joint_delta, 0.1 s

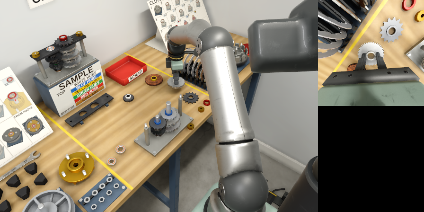R joints 41 51 8 70 -7 60 -78, 561 -385 59, 0 0 -100, -71 70 0, 29. Torso joints 547. Base. Camera -32 361 816, 49 -52 -70, -75 -66 -3

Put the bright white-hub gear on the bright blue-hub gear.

R496432504560505509510489
